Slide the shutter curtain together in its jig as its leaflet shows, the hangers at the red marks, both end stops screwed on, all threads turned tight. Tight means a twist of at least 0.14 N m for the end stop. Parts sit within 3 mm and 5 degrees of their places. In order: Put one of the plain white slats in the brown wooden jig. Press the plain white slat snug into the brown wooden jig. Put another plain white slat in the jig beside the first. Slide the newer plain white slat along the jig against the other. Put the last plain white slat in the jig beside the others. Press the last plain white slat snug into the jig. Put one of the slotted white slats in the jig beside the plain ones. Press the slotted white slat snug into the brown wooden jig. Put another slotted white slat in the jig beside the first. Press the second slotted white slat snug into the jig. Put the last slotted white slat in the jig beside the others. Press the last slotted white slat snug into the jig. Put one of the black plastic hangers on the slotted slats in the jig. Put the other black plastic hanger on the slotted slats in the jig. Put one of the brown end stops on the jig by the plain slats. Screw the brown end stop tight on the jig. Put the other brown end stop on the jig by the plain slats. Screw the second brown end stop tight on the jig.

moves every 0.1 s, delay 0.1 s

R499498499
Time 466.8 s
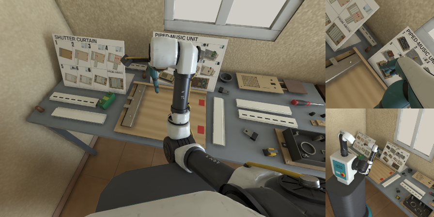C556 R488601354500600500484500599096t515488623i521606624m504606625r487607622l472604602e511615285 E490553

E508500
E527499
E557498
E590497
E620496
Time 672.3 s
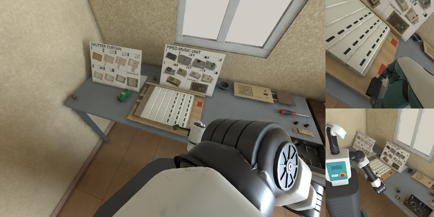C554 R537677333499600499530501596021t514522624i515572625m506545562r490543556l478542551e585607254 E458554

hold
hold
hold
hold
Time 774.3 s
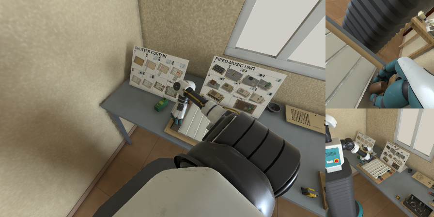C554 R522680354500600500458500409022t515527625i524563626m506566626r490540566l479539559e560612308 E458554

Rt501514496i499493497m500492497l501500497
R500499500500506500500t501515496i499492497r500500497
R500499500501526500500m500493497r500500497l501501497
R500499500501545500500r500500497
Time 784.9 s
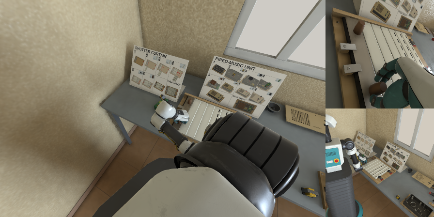C554 R522680354500600500595500532028t516525624i524568625m505568625r490542556l478542551e539632277 E458554

R500499500500457500500i500501500m500501500r500500503l500499504
R500499499500442500500t499500500m501501500r500499504l500499503
R500498499501438500500r500498504l501498506
R500498499501437500500r500498503l501499504
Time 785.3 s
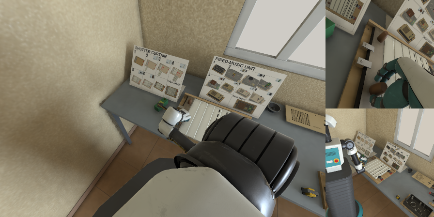C554 R522680355500600500560500580029t516525624i524568625m506568625r490541560l478540554e550630269 E458554

R499498499500437500500r500499503l501499503
R498499499500437500500l500500502
R498499499500438501500r500500502
R498498500500446501500r500500502
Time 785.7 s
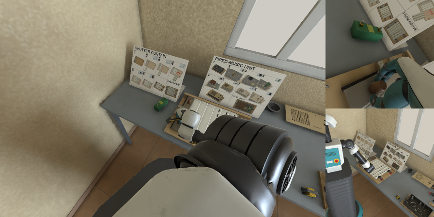C554 R522680354501600500477500597029t515525624i524569625m506569625r490540563l478539558e576616271 E458554

R498497500500457501500r500500502
R498498500500464501500l501500501
R499498500500466501500r500501501
R499498500500468500500
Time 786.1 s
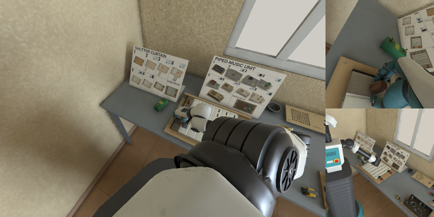C554 R522680354500600501421500562029t515525624i524569625m506569625r490540565l479539560e590596288 E458554

R499499500499470500500
R499499500499472500500
R499498501500472500500
R499498500500470500500
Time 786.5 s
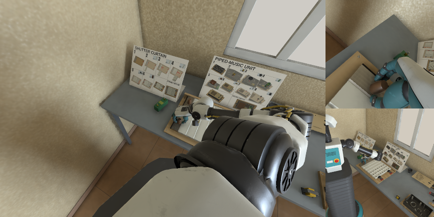C554 R522680354500600501405500531029t515525624i524569625m506569625r490540566l479539560e591590297 E458554

R498497500499467500500
R498497499499466500500
R498498499499464500500
R499499499500458500500
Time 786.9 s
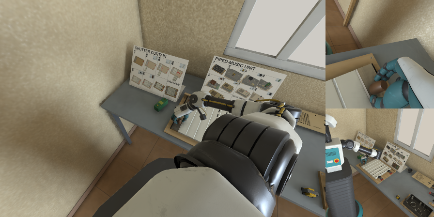C554 R522680354500600501402500478029t515525624i524569625m506569625r490540566l479539560e584593304 E458554

R499499500500453500500
R499499500500449499500
R499499499499446498500
R498498499499455498500
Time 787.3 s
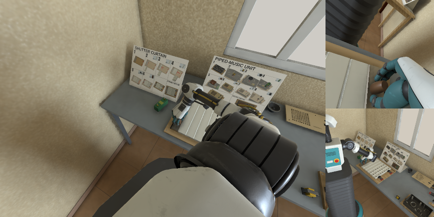C554 R522680354499600501440500420029t515525624i524569625m506569625r490540566l479539560e566609307 E458554

R498498499499477499500
R500498499500493499500
hold
hold
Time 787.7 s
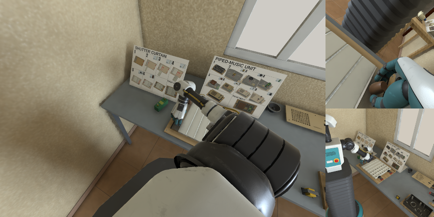C554 R522680354499600500458500409029t515525624i524569625m506569625r490540566l479539560e560612308 E458554

Rt500505500i500496500m500495500
R499499500
Rt500505500i500496500m500495500
Rt500499500i500496500m500499500
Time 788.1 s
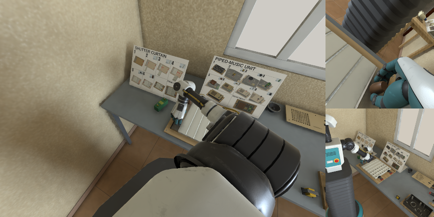C554 R522680354500600500458500409022t515528625i524566625m506565626r490540566l479539560e560612308 E458554

Rt501512497i499495499m500494498r500500499l500500499
Rt502525491i498490496m499488494r500500497l500500497
Rt502527490i498489496m499487494
Rt502523492i499490497m499488495r500500497l501500497
R499498499500512500500t502524492i499489497m500487495r500500497
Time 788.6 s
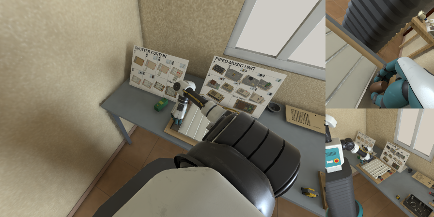C554 R522680354500600500458500409018t515530624i523564625m506564625r490540563l479539557e560612308 E458554

R500499499500533500500t502525491l501501498
R500499499500548500500t503527489i498487496m500486494r500500497l500500498
R500498499500553500500t503529488m499485493l500500498
R500498499500551500500t503532486i497485494m499483492r500501497l500500498
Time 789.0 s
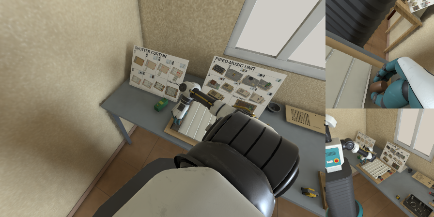C554 R522680354500600500427500432018t515531624i524564625m507564625r490540560l479540555e571606307 E458554

R499498499501545501500t504532486i497484494l500501498
R499499499501539500500l500501498
R500499500501536500500r499501499
R500499500500535500500
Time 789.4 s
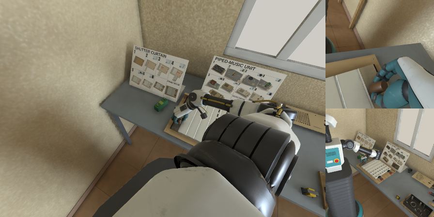C554 R522680354501600500401501489018t515531624i524564625m506564625r490541557l479541552e586592303 E458554

R499499500500531500500
R499499500501529500500t503532486r500501499l500501499
R499498500501529500500
R499498500501530500500
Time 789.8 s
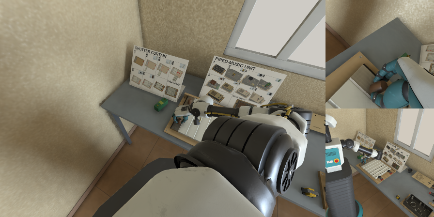C554 R522680354500600500406500534018t516531624i524564625m506564625r490542557l478541551e591589298 E458554

R499498500500532500500
R499498500500533500500
R499498500501534500500
R499499500501539500500
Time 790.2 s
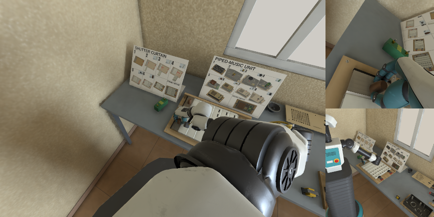C554 R522680354500600499429500571018t516531624i524564625m506564625r490542556l478542551e590598285 E458554

R499499501501548499500
R499498501500557499500
R499498501500561500500
R500499501500561500500
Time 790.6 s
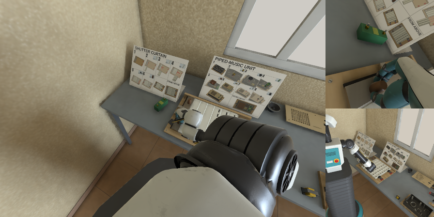C554 R522680354500600500488500599018t517531624i524564625m507563625r490542556l478542551e577616271 E458554

R500498501500563499500
R500498501500562498500
R501499501500562499500
R501498500500552499500
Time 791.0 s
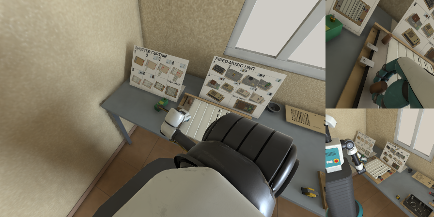C554 R522680355499600500569500572018t511530624i524562625m507564625r490542556l478542551e551630269 E458554

R501498500499530499500t511533486i497486495r500501500
R501498499499511499500t514533486
Rt517533486i497488496m498482492
hold
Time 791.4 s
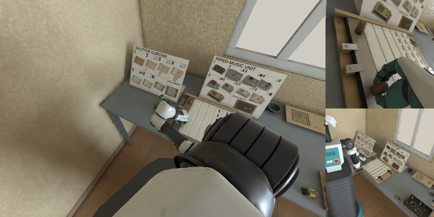C554 R522680354500600501595500532016t505531623i524560624m507564625r490543556l478542551e539632276 E458554

Rt512521494i498493498m499489496
Rt501504499i500498499m501498499
Rt499498500i500501500m501502500
Rt499497500i500503500m501504500
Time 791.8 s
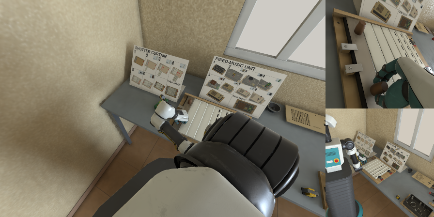C554 R522680354500600501595500532017t506530623i524561625m506564625r490543556l478542551e539632276 E458554

Rt502492500i500508500m501508500r500499501l500499501
Rt506487500i500515500m500510500r500500503
Rt508490501i499511501m499507500r500499504l501498505
Rt506496501i499505501m499503500r500497505l501499504
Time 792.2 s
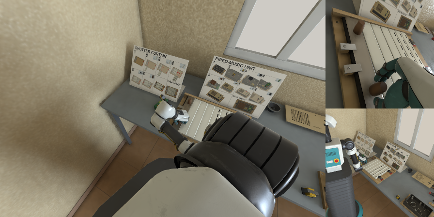C554 R522680354500600500595500532035t508522624i525570625m507573625r490542557l478541551e539632277 E458554

Rr500498506l501499506
Rt502501500i500499500r500499505
R500498499500498500500l500499503
R500496499500492500500t501501500
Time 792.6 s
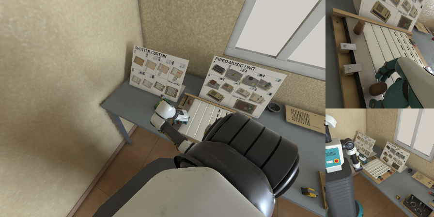C554 R522680354500600500595500532043t514517624i524575626m506575625r490540564l479539558e539632277 E458554

R499493500500485500500r500500501l500500501
R499489500500477500500
R499483499500472500500
R500472499501472500500
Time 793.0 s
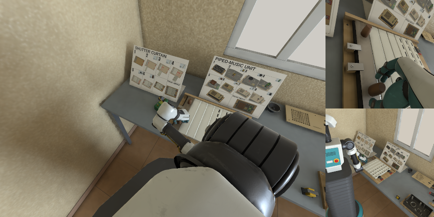C554 R522678354500600500587500550042t515518624i524575626m506575625r490540566l479539559e543632274 E458554

R499467499502477500500t500491500i500510500m500509500
R499472498503484500500t500486500i500514500m500514500
R499480496505489500500
R499486495506492500500
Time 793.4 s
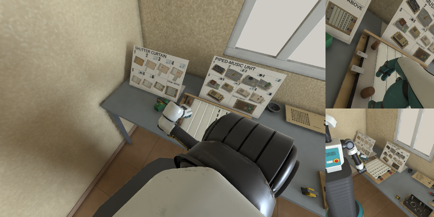C554 R522667354500600502566498575058t515511625i524584626m506584625r490540566l479539560e554629270 E458554

R499487495507493499500
R499487495508493499500
R499488494508493499500
R499488494508492499500
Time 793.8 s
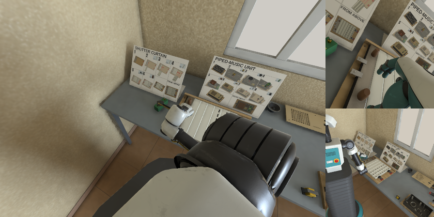C554 R522661353500599512557490582069t515505624i524589626m506589625r490540566l479539560e559627265 E458554

R498489494508492499500
R498489494508492499500
R499489494508493499500
R499489495508493499500
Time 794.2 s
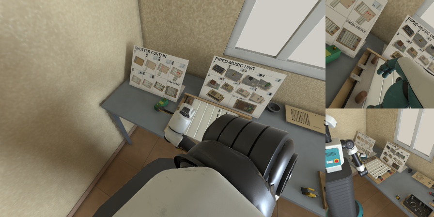C554 R522657351500597523547480586069t515505624i524589626m506589625r490540566l479539560e563624258 E458554

R499490495507493499500
R499490495507494498500
R499490496507494498500
R498491496507494498500
